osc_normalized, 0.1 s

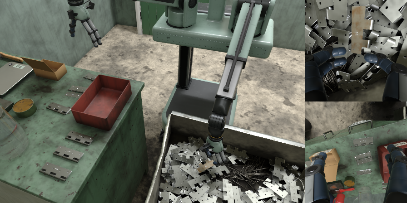R 478 -475 562, 3 -2 -100, 21 98 -1, 126, tips 0 -75 146, 12 74 147, -12 74 147. L 558 157 55, 13 9 -99, -65 -74 -16, 34, tips 0 25 130, 12 -26 131, -12 -26 131. Camera 1199 132 1054, -65 -28 -71, -35 93 -4

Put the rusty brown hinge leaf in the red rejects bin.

[0.000, 0.000, 0.000, 0.000, 0.000, 0.000, -1.00, 0.000, 0.000, 0.000, 0.000, 0.000, 0.000, 0.000, 0.000, 0.000, 0.007, 0.005, -0.044, -0.003, -0.004, 0.000, 0.50, 0.000, -0.008, -0.001, 0.000, 0.014, -0.003, 0.000, 0.014, -0.003]
